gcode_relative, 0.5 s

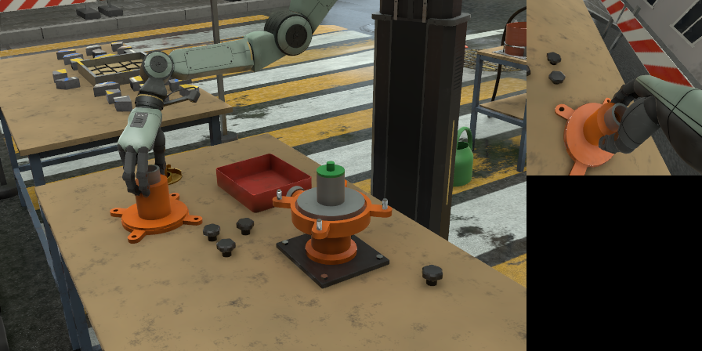R 744 -198 878, 0 0 -100, 92 39 0, 70, tips 20 12 149, 31 100 150, 8 100 150, -13 52 68. Base. Camera 1483 853 1440, -66 -62 -41, -67 74 -5

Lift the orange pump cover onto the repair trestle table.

G91 G1 X0.1 Y0.1 Z-0.5 A0.0 B0.0 C0.0 S89.4
M100 (thumb) -0.9 -27.9 1.5
M100 (index) 0.3 20.4 0.5
M100 (middle) -0.1 19.8 1.2
M100 (ring) 0.0 -1.6 5.0
